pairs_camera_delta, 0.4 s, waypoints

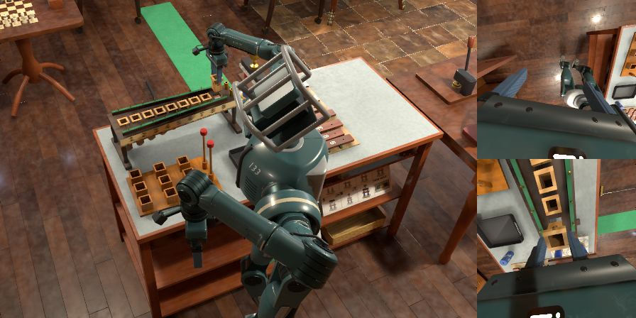R -91 -346 2174, -3 71 71, -45 -64 62, 41. L -102 207 1288, -2 70 71, -9 -71 70, 110. Base. Camera 1577, 2 -70 -71

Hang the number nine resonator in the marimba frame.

R: position x=+0 y=+23 z=+23 rotation rx=+0.6 ry=-0.1 rz=+0.2 grip=-8 | L: position x=+0 y=+0 z=+0 | base forward=+0 left=+0 turn_left=+0.0
